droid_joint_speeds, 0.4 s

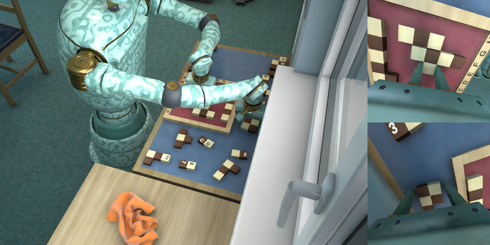R joints 97 2 -91 36 118 -100 -18, 668 -80 25, 0 0 -100, -99 11 0, 75. L joints 83 12 -79 101 115 -125 40, 447 -5 37, 0 0 -100, -100 0 0, 28. Torso joints 213. Base. Camera 756 -946 1100, -25 58 -78, 94 33 -5

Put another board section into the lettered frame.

[-0.03, -0.01, 0.00, -0.02, -0.03, 0.03, -0.02, 0.32, -0.04, -0.01, -0.01, -0.02, -0.05, 0.02, -0.03, 0.83, 0.000, 0.000, 0.000, 0.000]
